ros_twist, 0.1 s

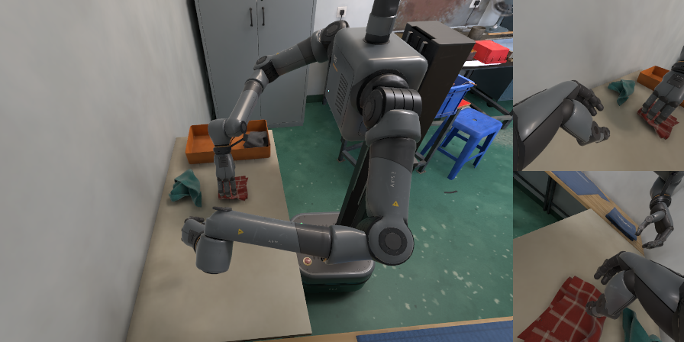R 493 89 62, 0 0 -100, -6 100 0, 47, tips 17 15 124, 26 79 125, 6 78 125, -15 79 121. L 543 308 142, -19 -61 -77, -96 29 1, 34, tips 16 -21 124, 26 -72 124, 6 -72 125, -15 -72 121. Base. Camera 376 719 780, 2 -70 -71, -100 2 -4

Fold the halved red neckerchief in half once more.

right_twist: {linear: {x: 0.000, y: 0.000, z: 0.000}, angular: {x: 0.00, y: 0.00, z: 0.00}}
right_gripper: {position: 0.047}
right_thumb: {thumb_x: -0.001, thumb_y: -0.010, thumb_z: 0.005}
right_index: {index_x: 0.002, index_y: 0.011, index_z: 0.000}
right_middle: {middle_x: 0.000, middle_y: 0.016, middle_z: 0.000}
right_ring: {ring_x: 0.002, ring_y: 0.010, ring_z: 0.000}
left_twist: {linear: {x: -0.002, y: -0.004, z: -0.001}, angular: {x: 0.00, y: 0.00, z: 0.00}}
left_gripper: {position: 0.033}
left_thumb: {thumb_x: -0.001, thumb_y: 0.011, thumb_z: -0.005}
left_index: {index_x: 0.000, index_y: -0.016, index_z: 0.000}
left_middle: {middle_x: 0.000, middle_y: -0.013, middle_z: 0.004}
left_ring: {ring_x: 0.006, ring_y: -0.017, ring_z: 0.006}
cmd_vel: {linear: {x: 0.000, y: 0.000}, angular: {z: 0.00}}
